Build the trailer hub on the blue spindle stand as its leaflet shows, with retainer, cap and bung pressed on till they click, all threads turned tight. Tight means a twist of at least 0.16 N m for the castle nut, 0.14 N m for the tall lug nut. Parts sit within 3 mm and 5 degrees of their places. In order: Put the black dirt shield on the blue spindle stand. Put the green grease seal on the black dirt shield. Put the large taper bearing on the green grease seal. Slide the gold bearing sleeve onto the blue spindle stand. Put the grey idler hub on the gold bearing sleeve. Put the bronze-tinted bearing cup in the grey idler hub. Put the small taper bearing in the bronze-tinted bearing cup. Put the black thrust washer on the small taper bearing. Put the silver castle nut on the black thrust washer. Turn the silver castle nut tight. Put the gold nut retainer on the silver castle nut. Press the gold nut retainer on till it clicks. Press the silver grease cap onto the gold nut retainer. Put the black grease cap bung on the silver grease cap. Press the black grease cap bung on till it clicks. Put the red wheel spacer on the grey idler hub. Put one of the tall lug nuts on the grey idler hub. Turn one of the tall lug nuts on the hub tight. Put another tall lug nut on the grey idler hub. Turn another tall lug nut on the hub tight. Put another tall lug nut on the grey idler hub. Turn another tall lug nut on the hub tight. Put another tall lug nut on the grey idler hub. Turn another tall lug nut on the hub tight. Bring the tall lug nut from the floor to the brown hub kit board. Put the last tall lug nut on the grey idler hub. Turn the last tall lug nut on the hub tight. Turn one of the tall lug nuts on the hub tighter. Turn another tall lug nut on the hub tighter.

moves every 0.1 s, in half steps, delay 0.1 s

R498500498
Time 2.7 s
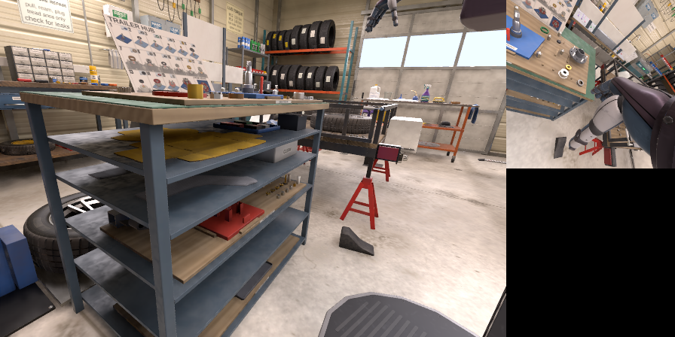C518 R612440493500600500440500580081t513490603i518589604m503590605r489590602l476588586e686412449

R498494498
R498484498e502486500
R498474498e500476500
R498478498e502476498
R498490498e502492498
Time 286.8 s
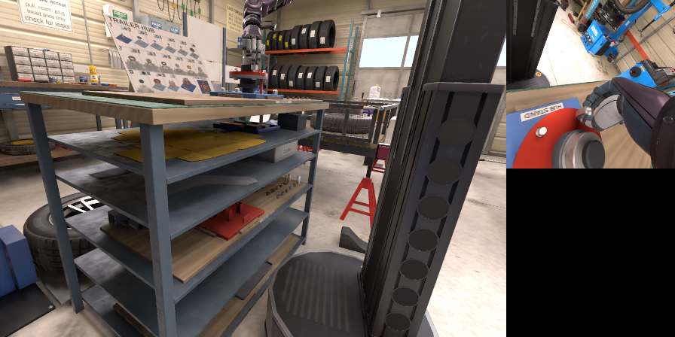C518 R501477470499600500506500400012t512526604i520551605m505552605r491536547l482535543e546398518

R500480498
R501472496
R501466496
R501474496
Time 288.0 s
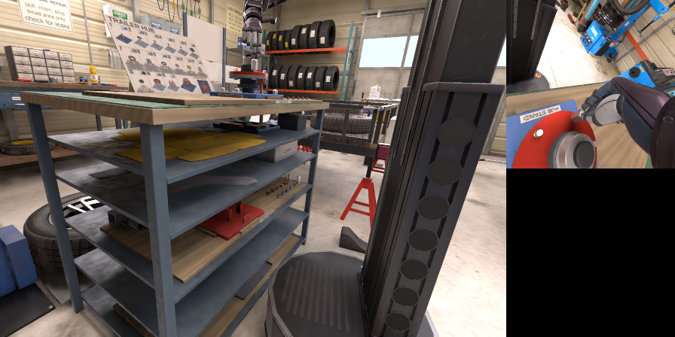C518 R501472470499600500506500400011t513527605i520551606m505552605r491534555l482533550e547395519

Rm500505500
hold
hold
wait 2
R500490498
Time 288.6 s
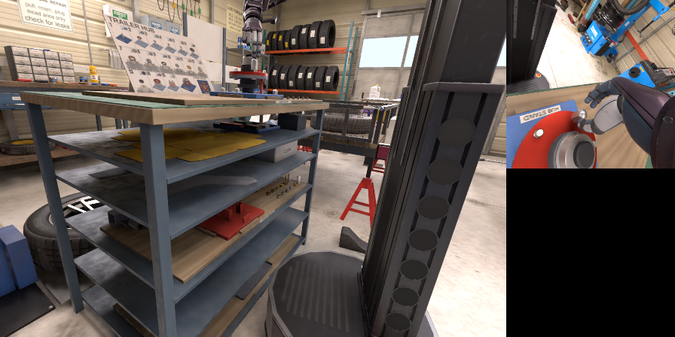C518 R501472470499600500506500400030t513518605i520560605m505560605r491534555l482533550e547395519

R500472498e499480506
R500458498
R501454496
R501466496
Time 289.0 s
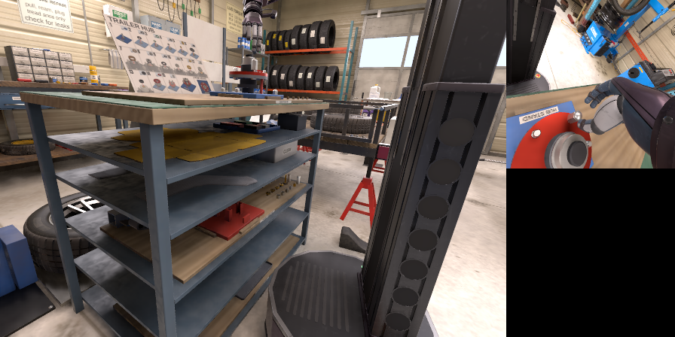C518 R501467470499600500506500400030t513518605i520560605m505560605r491534555l482533550e547392520

R500480498
hold
hold
hold
R502474502500504500500
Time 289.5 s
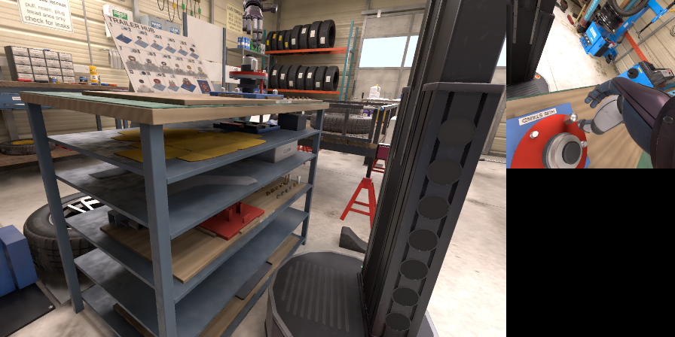C518 R501463470499600500506500400030t513518605i520560605m505560605r491534555l482533550e548390521

R503452513500510500500
R507462536500522500500
R510492557500532498500
R510520570500540498500e555494522
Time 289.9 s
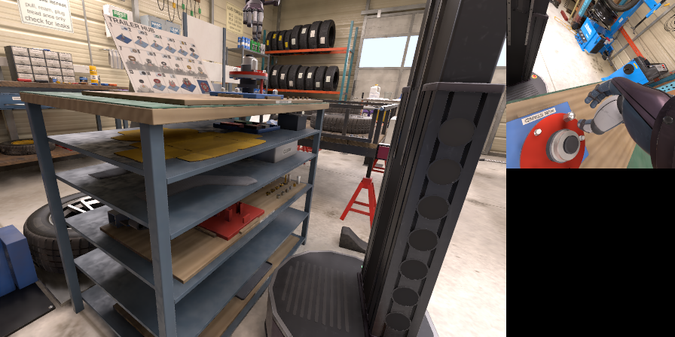C518 R501458474499600500497500400030t513518605i520560605m505560605r491534555l482533550e552387524

R509528573500542500500
R509532573502542500500
R511532572502542500500
R511532572502542500500
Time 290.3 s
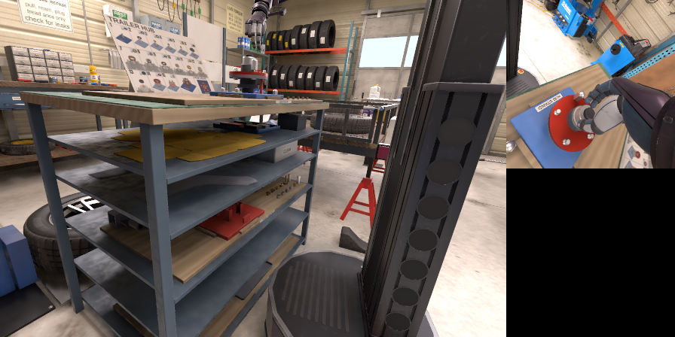C518 R503463489500600500470500405030t513518605i520560605m505560605r491534555l482533550e562387527

R511532572500542500500
R511532572500540500500
R509532572500540500500
R509532572502540500500
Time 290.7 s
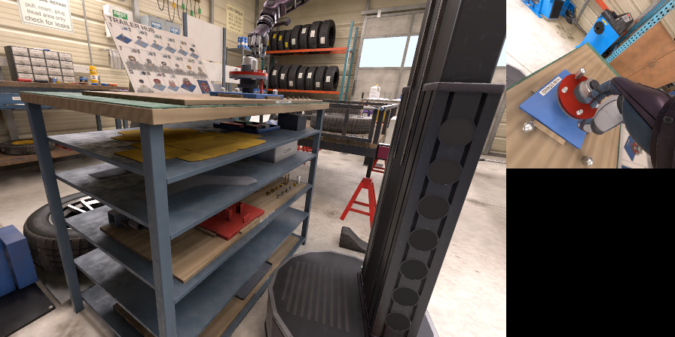C518 R505469503500600500446500416030t513518605i520560605m505560605r491534555l482533550e569389529

R509532573502542500500
R509532573502542500500e520506500
R511534574500542500500e515508499
R511532572500542500500
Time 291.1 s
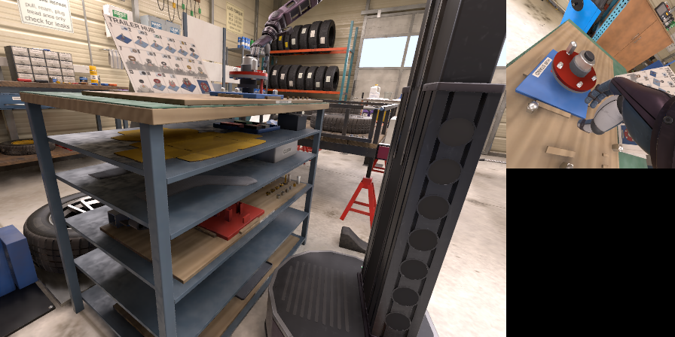C518 R507475517500600500425501434030t513518605i520560605m505560605r491534555l482533550e574391529

R511532572500542500500
R509532572502542500500
R508534569502540500500
R508540559502534500500
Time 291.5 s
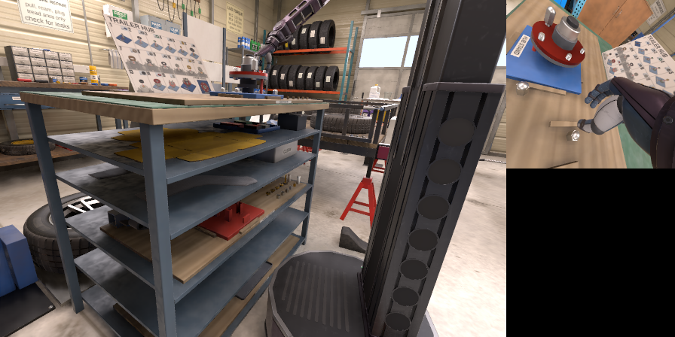C518 R509482531501600500410500457030t513518605i520560605m505560605r491534555l482533550e576394528

R507544542502524500500e499546485
R504532521502514500500
R503516507
hold
